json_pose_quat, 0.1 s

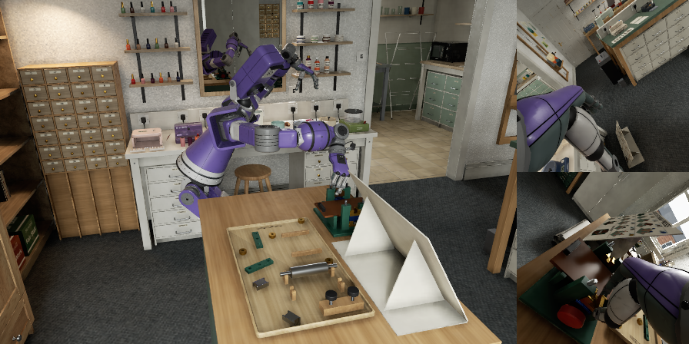R 509 -441 958, -27 -9 -96, 32 -95 0, 8, tips 15 31 124, 15 64 125, 6 44 63, -10 42 56. L 402 381 1205, 0 0 -100, -94 -34 0, 96, tips 15 12 123, 21 -106 124, 4 -106 125, -13 -107 122. Base. Camera 374 -1795 1580, -11 92 -37, 99 11 -2
{"right": {"position": [0.509, -0.441, 0.958], "rotation": [0.024, 0.977, 0.158, -0.143], "gripper": 0.008, "thumb": [0.015, 0.031, 0.124], "index": [0.015, 0.064, 0.125], "middle": [0.006, 0.044, 0.063], "ring": [-0.010, 0.042, 0.056]}, "left": {"position": [0.402, 0.381, 1.205], "rotation": [0.001, 0.819, -0.574, -0.001], "gripper": 0.096, "thumb": [0.015, 0.012, 0.123], "index": [0.021, -0.106, 0.124], "middle": [0.004, -0.106, 0.125], "ring": [-0.013, -0.107, 0.122]}, "base": [0.000, 0.000, 0.000]}

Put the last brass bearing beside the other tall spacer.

{"right": {"position": [0.509, -0.442, 0.953], "gripper": 0.000, "thumb": [0.020, 0.070, 0.103], "index": [0.024, 0.022, 0.102], "ring": [-0.010, 0.041, 0.057]}}
